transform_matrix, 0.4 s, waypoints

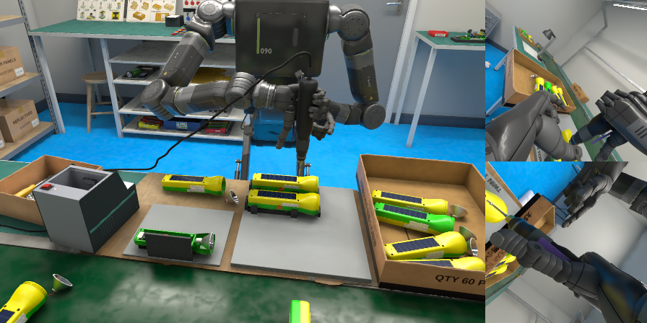R 466 121 1000, 71 70 -4, -70 71 -10, 13, tips 123 6 25, 20 37 83, 5 31 82, -13 38 82, -27 34 81. L 343 106 916, 96 -27 -5, -27 -96 1, 54, tips 15 1 124, 15 -94 125, 6 -43 74, -9 -40 66, -21 -39 59. Camera 1252 2 1322, -86 -9 -50, -10 99 1
right matrix: 0.043 -0.699 0.714 0.466 -0.104 0.708 0.699 0.121 -0.994 -0.104 -0.043 1.000; gripper: 0.013; thumb: 0.123 0.006 0.025; index: 0.020 0.037 0.083; middle: 0.005 0.031 0.082; ring: -0.013 0.038 0.082; little: -0.027 0.034 0.081
left matrix: 0.049 -0.273 0.961 0.343 -0.008 -0.962 -0.273 0.106 0.999 0.006 -0.050 0.916; gripper: 0.054; thumb: 0.015 0.001 0.124; index: 0.015 -0.094 0.125; middle: 0.006 -0.043 0.074; ring: -0.009 -0.040 0.066; little: -0.021 -0.039 0.059

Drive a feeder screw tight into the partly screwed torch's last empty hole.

right matrix: 0.036 -0.690 0.723 0.466 -0.108 0.717 0.689 0.120 -0.994 -0.102 -0.049 1.002; gripper: 0.012; thumb: 0.123 0.006 0.026; index: 0.020 0.035 0.077; middle: 0.005 0.030 0.077; ring: -0.014 0.039 0.077; little: -0.028 0.031 0.077
left matrix: 0.049 -0.273 0.961 0.343 -0.010 -0.962 -0.273 0.106 0.999 0.004 -0.050 0.916; middle: 0.006 -0.043 0.073; little: -0.022 -0.039 0.058
